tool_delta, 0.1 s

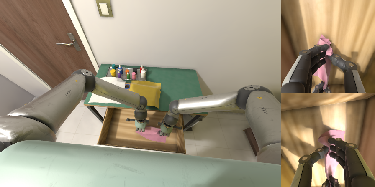R 167 795 206, 0 100 -2, -14 -2 -99, 2, tips 0 -8 143, 23 9 145, 0 11 146, -23 9 146. L 4 796 237, 1 100 -2, 16 1 99, 1, tips 0 8 143, 23 -8 145, 0 -11 146, -23 -9 145. Base. Head 5 56. Camera 1491, 0 83 56, 100 0 0

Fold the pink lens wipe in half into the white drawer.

R500504485501500499498t500503499i500500500m500497499r500499500 L500492486499500498499t500497499i500500500m500502499r500501500 B500500500
